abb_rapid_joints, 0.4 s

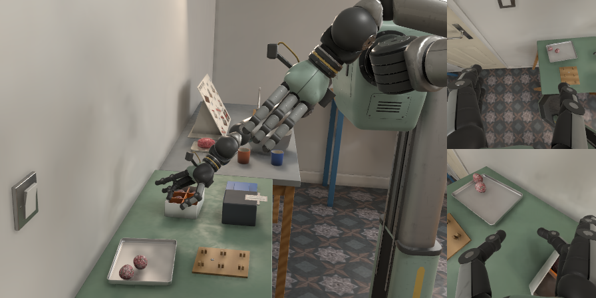R joints 12 44 -44 101 -16 -21 131, 564 -139 95, 64 47 -61, 62 -78 5, 54, tips 0 -37 145, 23 99 133, 0 35 146, -23 101 131. L joints 68 121 -40 143 -64 14 -157, 379 437 496, 60 -5 -80, -22 -97 -11, 126, tips 0 76 145, 23 -74 147, 0 -74 147, -23 -74 147. Torso joints 931. Base. Camera 492 1367 754, -4 -95 -31, -100 3 5
T_ROB_R: MoveAbsJ [12.1,44.5,-44.4,100.9,-16.2,-21.5,131.0], vmax, fine, tool0;
T_ROB_R: g_MoveTo 54.5;
T_ROB_R: Set_thumb [0.0,-36.8,144.6];
T_ROB_R: Set_index [23.0,98.6,132.7];
T_ROB_R: Set_middle [0.0,35.4,146.3];
T_ROB_R: Set_ring [-23.0,100.7,130.9];
T_ROB_L: MoveAbsJ [68.0,121.3,-40.4,142.6,-64.0,13.9,-157.0], vmax, fine, tool0;
T_ROB_L: g_MoveTo 126.1;
T_ROB_L: Set_thumb [0.0,75.8,144.9];
T_ROB_L: Set_index [23.0,-74.1,146.5];
T_ROB_L: Set_middle [0.0,-74.1,146.5];
T_ROB_L: Set_ring [-23.0,-74.1,146.5];
Set_torso [930.5];
Set_base [0.0,0.0,0.0];

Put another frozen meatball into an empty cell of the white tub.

T_ROB_R: MoveAbsJ [18.7,31.8,-50.7,93.0,-13.3,-25.3,124.8], vmax, fine, tool0;
T_ROB_R: g_MoveTo 54.9;
T_ROB_R: Set_thumb [0.0,-37.2,144.6];
T_ROB_R: Set_index [23.0,102.5,128.6];
T_ROB_R: Set_middle [0.0,35.8,146.3];
T_ROB_R: Set_ring [-23.0,103.7,127.9];
T_ROB_L: MoveAbsJ [68.1,121.4,-40.5,142.5,-64.0,14.0,-157.0], vmax, fine, tool0;
Set_base [0.0,0.1,0.0];
